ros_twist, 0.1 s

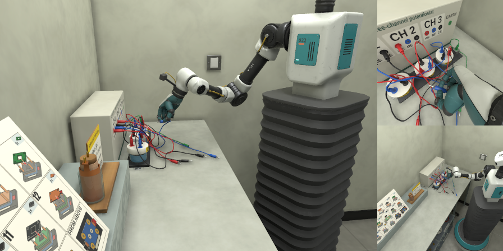R 435 -412 131, 42 31 -85, 3 -94 -33, 0, tips 17 36 106, 19 56 108, 7 45 62, -10 43 56, -22 42 50. Base. Camera 1017 562 512, -56 -76 -33, -80 59 0

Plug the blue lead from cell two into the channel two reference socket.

twist: {linear: {x: 0.138, y: -0.102, z: 0.096}, angular: {x: 0.32, y: -0.15, z: -1.09}}
gripper: {position: 0.000}
thumb: {thumb_x: 0.000, thumb_y: 0.021, thumb_z: -0.021}
index: {index_x: -0.001, index_y: -0.020, index_z: -0.020}
middle: {middle_x: 0.000, middle_y: 0.000, middle_z: 0.000}
ring: {ring_x: 0.000, ring_y: 0.000, ring_z: 0.000}
little: {little_x: 0.000, little_y: 0.000, little_z: 0.000}
cmd_vel: {linear: {x: 0.000, y: 0.000}, angular: {z: 0.00}}
